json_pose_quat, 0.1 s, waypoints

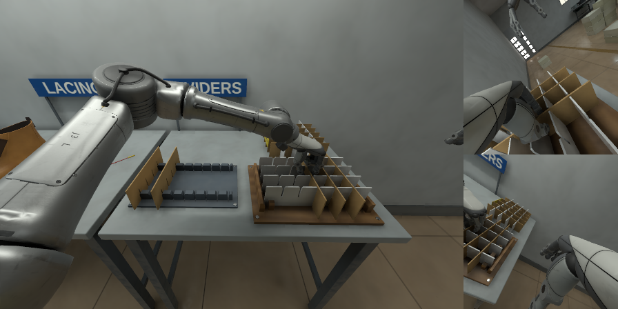R 503 -450 251, 0 0 -100, 100 0 0, 104, tips 9 -10 133, 25 112 135, 7 113 135, -11 113 131. L 605 -168 80, 2 -13 -99, -14 98 -14, 5, tips 16 -35 134, 17 -66 135, 7 -47 74, -11 -45 65. Base. Head 9 33. Camera 142 11 438, 82 13 -55, 15 -99 0
{"right": {"position": [0.503, -0.450, 0.251], "rotation": [0.001, -0.707, -0.707, 0.000], "gripper": 0.104, "thumb": [0.009, -0.010, 0.133], "index": [0.025, 0.112, 0.135], "middle": [0.007, 0.113, 0.135], "ring": [-0.011, 0.113, 0.131]}, "left": {"position": [0.605, -0.168, 0.080], "rotation": [0.005, -0.072, 0.995, -0.068], "gripper": 0.005, "thumb": [0.016, -0.035, 0.134], "index": [0.017, -0.066, 0.135], "middle": [0.007, -0.047, 0.074], "ring": [-0.011, -0.045, 0.065]}, "base": [0.000, 0.000, 0.000], "head": [0.153, 0.580]}

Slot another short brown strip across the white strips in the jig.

{"right": {"rotation": [0.000, -0.707, -0.707, 0.000]}, "left": {"position": [0.605, -0.168, 0.086], "rotation": [0.005, -0.073, 0.995, -0.066], "gripper": 0.006, "index": [0.017, -0.067, 0.135], "middle": [0.006, -0.047, 0.078], "ring": [-0.011, -0.044, 0.070]}, "head": [0.147, 0.583]}
